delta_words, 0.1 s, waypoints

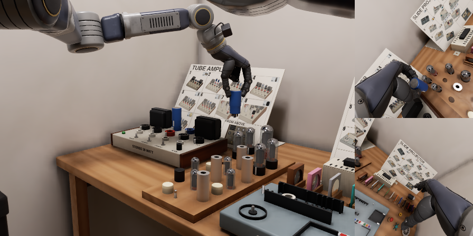R 402 10 485, 0 100 0, 69 0 73, 96, tips 15 -12 123, 21 106 124, 4 106 125, -13 107 122, -28 104 102. L 167 132 941, 0 100 0, -92 0 -38, 27, tips 15 -25 124, 24 -67 125, 6 -67 125, -10 -42 56, -22 -42 51. Base. Camera 342, 0 22 98, 100 0 0

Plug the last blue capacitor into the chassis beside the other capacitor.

R right 1 tipaway 0 L left 41 up 2 away 49 ccw 12 close 15t501489498i500505499m500505498r501500500l500500500 B500500500
